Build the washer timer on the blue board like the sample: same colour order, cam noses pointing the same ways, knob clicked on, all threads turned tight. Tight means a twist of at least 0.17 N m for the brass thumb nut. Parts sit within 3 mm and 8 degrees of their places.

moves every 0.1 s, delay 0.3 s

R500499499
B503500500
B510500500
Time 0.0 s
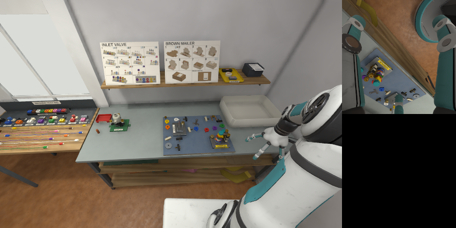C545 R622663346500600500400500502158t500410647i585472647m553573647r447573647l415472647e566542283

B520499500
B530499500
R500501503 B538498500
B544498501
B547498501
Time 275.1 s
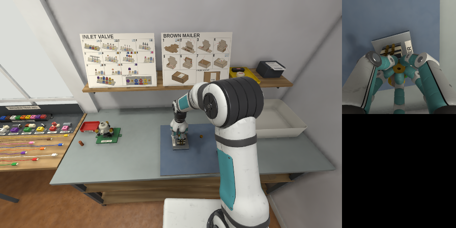C545 R510683381500600500467500594016t500483646i515495646m509513646r492513646l485495646e531552308

R501499499500554500500
R500499499501554500500
R500498499500553500500
R500498499500549500500
R501499499500545500500t500517490i477509484m487477483l523508484
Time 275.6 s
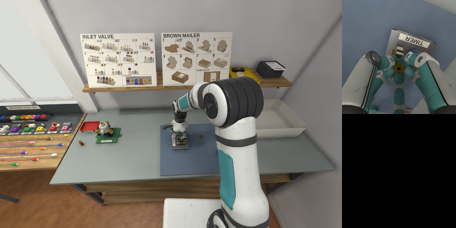C545 R510683381500600500569500572016t500483646i515495646m509513646r492513646l485495646e531552308

R501498499500542500500
R501498499500542500500
R500498499500542500500
R500498499500539500500
R501498499500525500500
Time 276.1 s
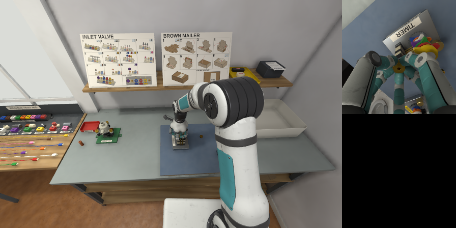C545 R510683381500600500600500502016t500483646i515495646m509513646r492513646l485495646e531552308

hold
Rr511478484l523508485
hold
hold
hold
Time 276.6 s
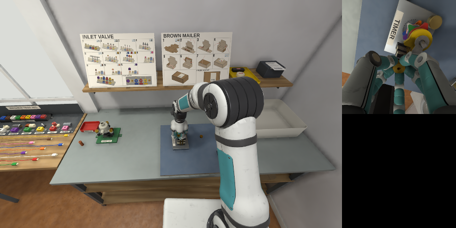C545 R510683381500600499587500451016t500483646i515495646m510513646r492513646l485495646e531552308

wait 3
R501497499501514500500i477511483r510478484
R501497499501528500500
R501498499500533500500
R501497500500530500500
R501497499500519500500l524507484
hold
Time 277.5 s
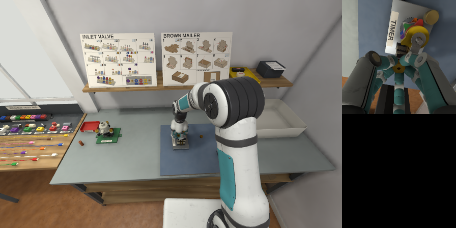C545 R510683381500600500576500435016t500483646i515495646m510513646r492513646l485495646e531552307

hold
hold
hold
hold
Rm486478483r509477484l524506484
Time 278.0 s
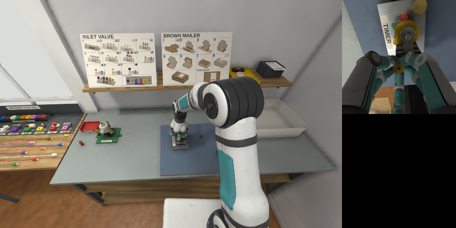C545 R510683381500600500554500416016t500483646i515495646m510513646r492513646l485495646e531552308

hold
hold
R501496499t500509495i488506493m493488493r505488493l513504493
Rt500501500i499500500m500499500r501500500l500501500
R501495499t500499500i501500500m501500500r500501500l499500500
R501495499500497500500m500500499
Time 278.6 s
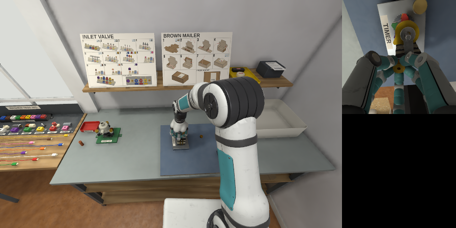C545 R510683381500600500554500416016t500483646i515495646m510513646r491512646l485495646e531552308

R501496499500479500500t500499499i500500499m500500499r500500499l500500499
R501498499500458500500i501500499m500500499r499500499l500500499
R501499499500448500500t500497499i503499499m502502499r498502499l497500499
R501500499500447500500t500498500
R501500499500447501500t500499500i502499500m501502500r499503500
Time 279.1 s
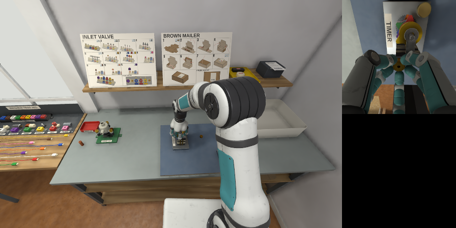C545 R510681381500600500571500429021t500481646i517494647m511515647r490515646l483494647e531552307

R501499499500447501500m501502500r499502500l498499500
R502499499500447500500t500499501i501499501r499502501
R501499499500446500500
R501499499500446500500
R501499499500450500500r499500500
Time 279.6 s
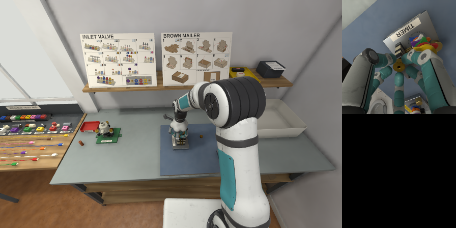C545 R510681381500600500598500520026t500479646i520493646m513517646r488517646l480494646e531552307

R501499499500469500500
R501499499500489500500
hold
hold
hold
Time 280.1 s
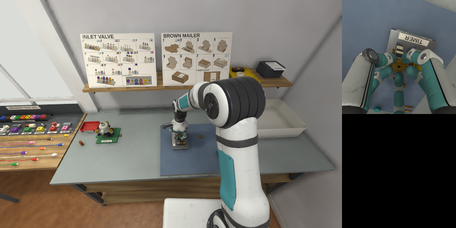C545 R510682381500600500555500583028t500478647i521493647m513517646r487518646l479493646e531552307

hold
R501500499
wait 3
R501500498t500504500i497502500m498498500r502498500l502501500
R501502498t500505500i495502500m497497500r503496500l504501500
Rt500505500
Rt500505500i495502500m498497500r503496500l504501500
R501499499t500505500i500500499m498496501r503496500l504501501
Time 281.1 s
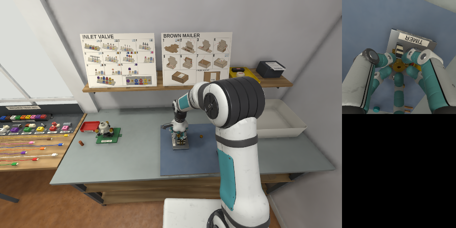C545 R510682381500600500556500583027t500479647i520493647m513517646r487518646l479493646e531552307

R501500499t500500499i500500499m501500500r500500499l504501500
Rt500507496i489504494m495493495r506492495l508503495
Rt500514491i479507488m489485488r511484488l517506488
Rt500517490i476508486m486482486r513482486l520506486
R501499499500502500500t500513493i482506490m489486490r511486490l516504490
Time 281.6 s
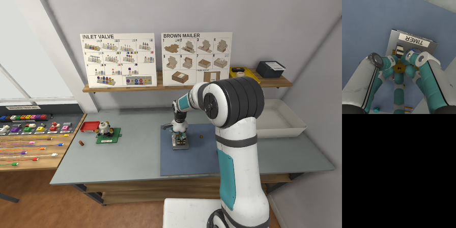C545 R510682381500600500556500583019t500483648i518494647m511515648r490514647l484495648e531552308

R501498499500515500500
R501498499500529500500
R501498499500535500500t500514492i480508487m487485488r512484488l518503488
R501498500500536500500t500516490i478509485m485484486r512481486l521503486
R501499500501536500500t500517489i476511483m483483484r513479484l523503484
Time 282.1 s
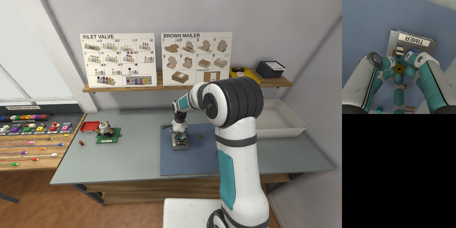C545 R510683381500600500563500578016t500485646i516494646m510513646r491513646l484496646e531552308

R501498499501537500500m482483484l523502485
R501498499500537500500t500517490m482484485r512479485
R501498500500534500500m481484485r511478485l523501486
R502498500500521500500
R502498499500508500500i477512484m480485485r510478485l524500485
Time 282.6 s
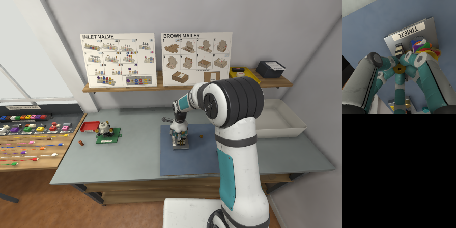C545 R510683381500600500597500523016t500485646i515494646m512512645r493514646l485497645e531552308

hold
hold
R502498499500514500500m479485485r510477485l520507487
R502498499500527500500
R502498499500532500500m479485484r509477484l519509486
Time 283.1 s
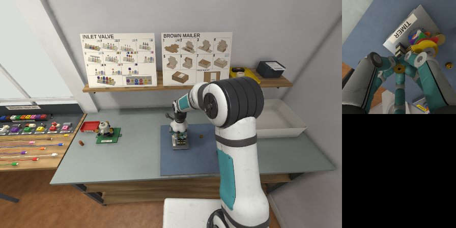C545 R510683381500600500600500490016t500485646i515494646m512512645r493514646l487492645e531552308

R502498499500531500500
R502498498500520500500
R502498498500508500500t501517490i479513485m477487484r508475484l521506486
Rt501517490i481514486r507474484l522504486
hold
